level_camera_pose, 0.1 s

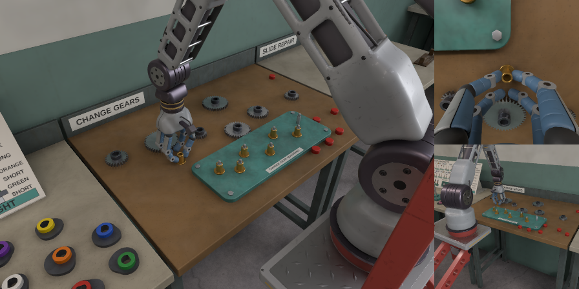R -115 586 700, -1 100 0, -75 -1 -66, 13, tips 18 -13 147, 18 16 147, -18 10 145, -18 -10 145. Base. Camera 608, 0 62 78, 100 0 0
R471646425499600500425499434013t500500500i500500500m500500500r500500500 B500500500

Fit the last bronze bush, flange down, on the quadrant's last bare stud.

R473643426499600500425499434000t500507497i500490497m500496499r500505499
